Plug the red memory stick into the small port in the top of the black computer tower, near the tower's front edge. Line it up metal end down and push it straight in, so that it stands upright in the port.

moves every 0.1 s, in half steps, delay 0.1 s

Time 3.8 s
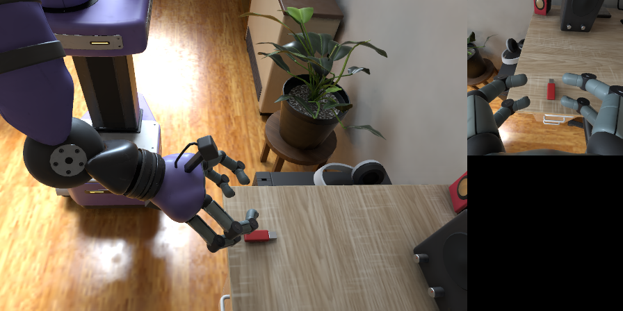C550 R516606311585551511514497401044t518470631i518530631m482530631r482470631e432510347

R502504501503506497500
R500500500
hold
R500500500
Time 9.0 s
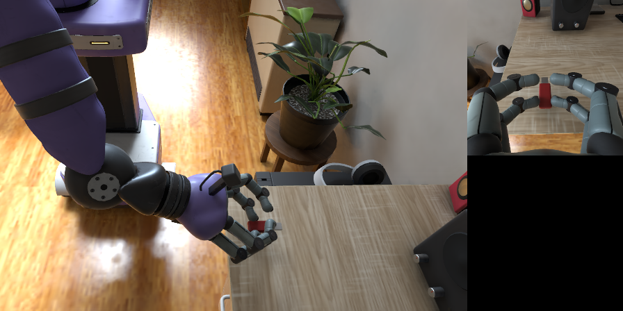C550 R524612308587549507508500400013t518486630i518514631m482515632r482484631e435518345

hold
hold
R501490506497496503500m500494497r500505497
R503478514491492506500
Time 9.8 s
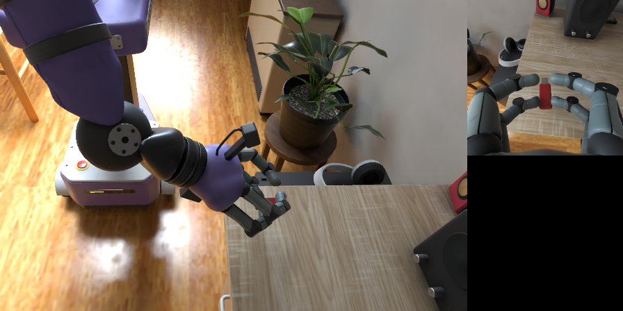C550 R527602318579560511524487404013t518486630i518514631m482515631r482485630e441503354

R520468567478478520500e538438559
R523476571478478520500r500507497e541446560
R523484573478480520500e536454559
R521492573478480520500e534460558
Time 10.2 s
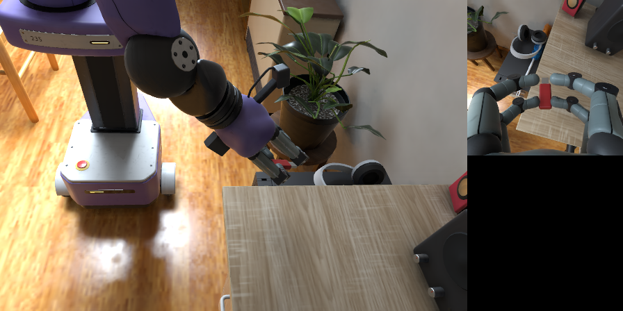C550 R531597331569572512540477411013t518486630i518514631m482515630r482485631e447493363

R519496574478478520500m500493497e536466559
R521498573478478520500e539470563
R522500575477478518500r500508497e542474564
R522504575477478518500
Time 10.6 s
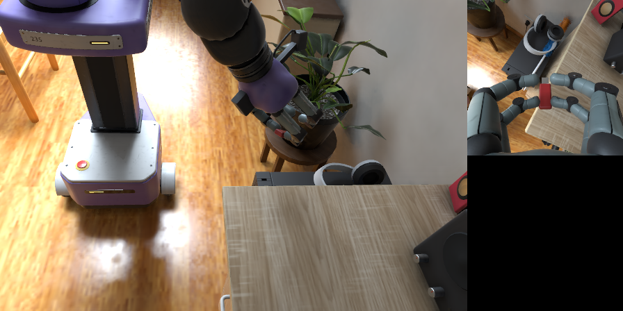C550 R536597350555583508559468426013t518486630i518514631m482515630r482485631e457484380

R519508574478480520500m500492497
R519510574478480520500
R519518572478478520500
R518528568478478520500r500508496
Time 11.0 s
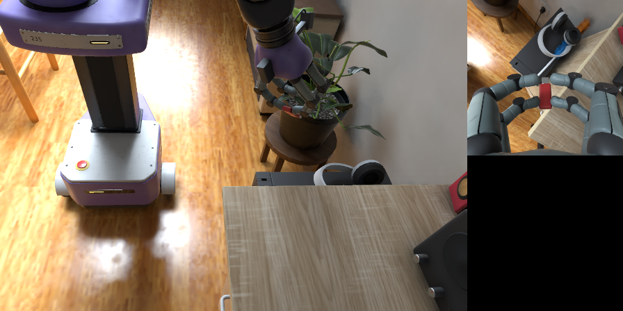C550 R539599364543590502573467441013t518486630i518514631m482515631r482485631e464481392

R516540562476480520500
R515550556476480520500r500509496
R511560547478480520500
R506566534477480518500m500491497
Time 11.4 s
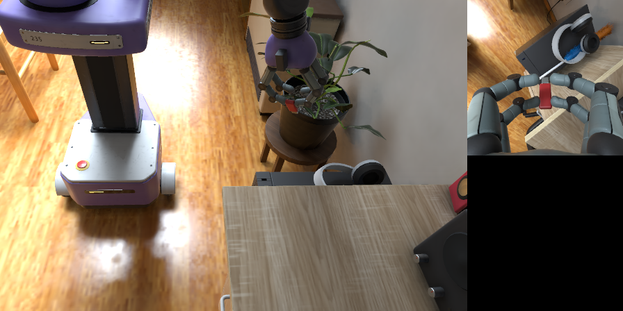C550 R542611377528596490588471462013t518486630i518514631m482515631r482485631e480487412

R503570524477478518500
R502574516478478520500m500491496
R498578509476480520500
R497578503475480518500r500509495
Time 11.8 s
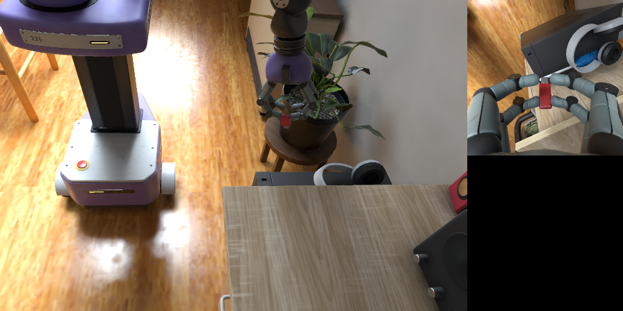C550 R543626381518596479595478479013t518486630i518514631m482515631r482485631e490497422

R498576500477478518500m500491495
R496574499477478518500
R496570501477480518500
R496564501477480518500
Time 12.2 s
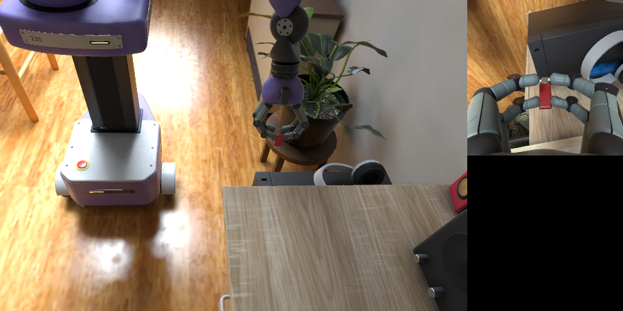C550 R541644380508592463600492500013t518486630i518514631m482515631r482485631e501520439

R496552499482484512500
R498540500489490507500r500510495
R498526500
R500514500m500490495
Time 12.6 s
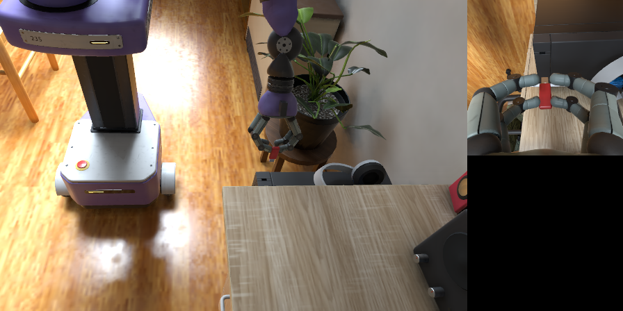C550 R541654380505589455600499509013t518486630i518514631m482515631r482485631e504532446

R500506500
hold
hold
R498504500m500490494
R498512500
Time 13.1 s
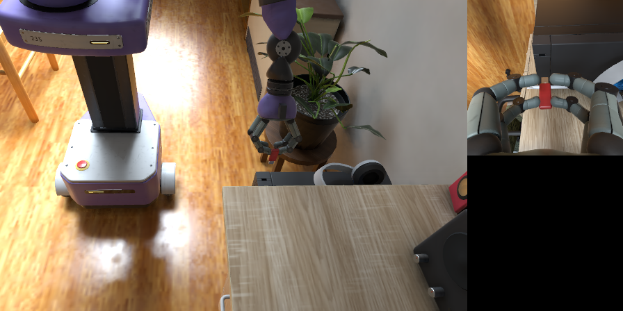C550 R541655380505589455600499509013t518486630i518514631m482515631r482485631e504533446

R498522499498500500500r500510494
R498530499
R498534499
R497534497
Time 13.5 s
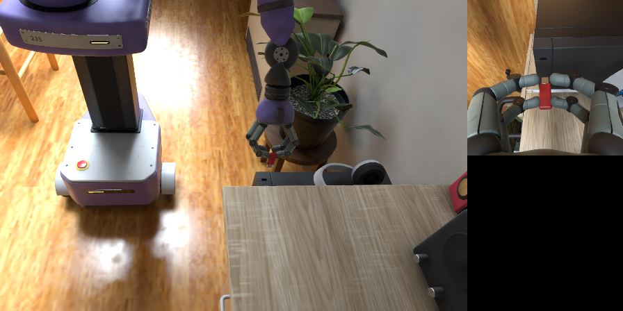C550 R541660380505589454600499509013t518486630i518514631m482515630r482485630e505538446

R498528499500498498500
R500522500r500511495
R498514500
R498508499
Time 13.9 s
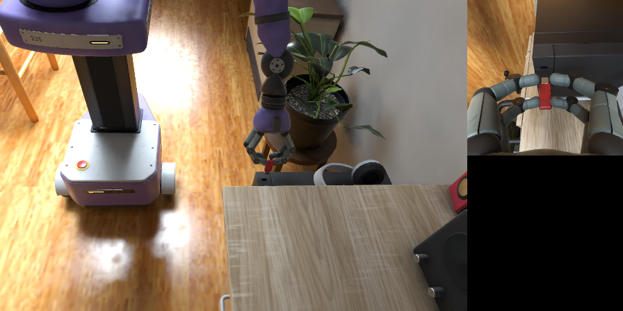C550 R540666379506589454599498510013t518486630i518514631m482515630r482485630e506543445

hold
R500500500
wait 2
R500500500m500489495
R500502500498500500500
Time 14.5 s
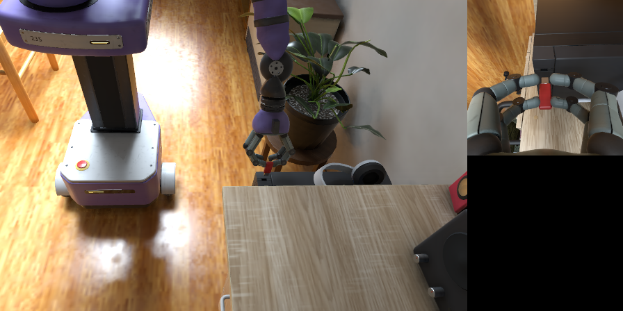C550 R540667379506589454599498510013t518486630i518514631m482515630r482485630e506543445

R500506500r500512495
R500510502
R500510500
R500510500r500512494
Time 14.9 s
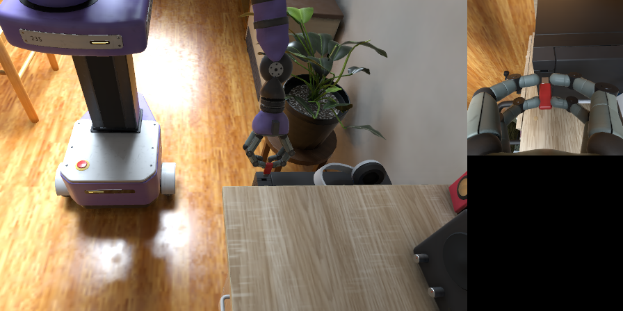C550 R540669379506588453599499510013t518486630i518514631m482515631r482485631e506545446

R500510500
R498510500
R498508500
R500506500
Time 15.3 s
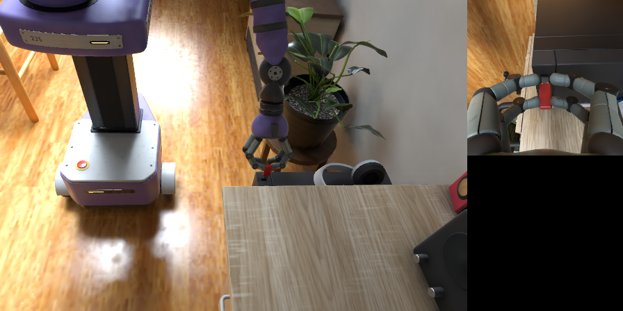C550 R540671379506588453599499510013t518486630i518514631m482515631r482485631e506547446

R500506500
R500506500
R500506500
R500508500
